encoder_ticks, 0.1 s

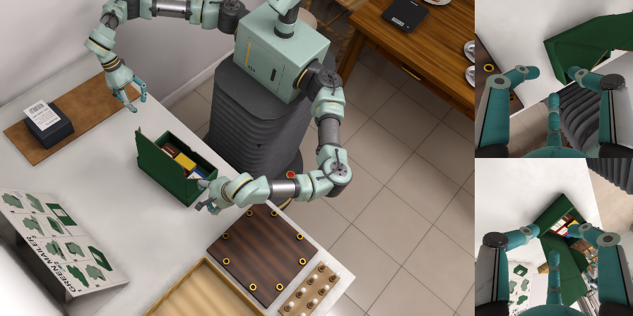R joints 90 53 -74 93 150 -107 -34, 499 -224 187, -6 51 -86, -34 80 50, 47, tips 0 -32 147, 27 15 147, -27 16 147. L joints 99 44 -87 80 -93 102 -67, 556 194 194, -3 -48 -88, 29 -84 45, 47, tips 0 31 146, 27 -16 147, -27 -16 147. Torso joints 261. Base. Camera 1044 561 1489, -43 -26 -86, -68 73 11
3073,2651,1206,3102,3755,835,1659,47,0,-32,147,27,15,147,-27,16,147,3173,2544,1061,2953,989,3204,1282,47,0,31,146,27,-16,147,-27,-16,147,261,0,0,2048

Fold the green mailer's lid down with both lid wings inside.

3058,2528,1245,2913,3752,785,1498,47,0,-32,147,27,15,147,-27,16,147,3147,2542,1090,2938,1010,3167,1360,47,0,32,146,27,-16,146,-27,-16,147,261,0,0,2048
